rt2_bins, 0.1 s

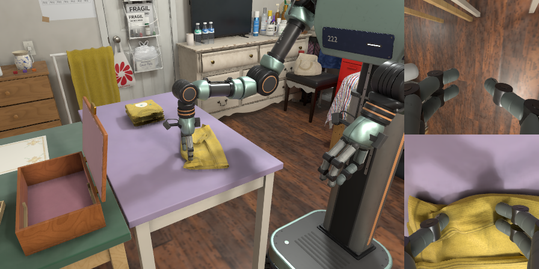R 556 -273 21, 0 0 -100, -32 -95 0, 58, tips 0 -37 145, 12 37 146, -12 38 146. L 435 231 172, 42 -10 -90, -91 2 -42, 31, tips 0 25 146, 12 -23 147, -12 -23 147. Base. Camera 941 551 563, -42 -78 -46, -87 49 -3

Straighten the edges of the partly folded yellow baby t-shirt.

0 128 128 130 128 128 128 170 128 128 128 128 128 128 128 128 128 128 128 128 128 128 128 193 128 128 128 128 128 128 128 128 128 128 128 128
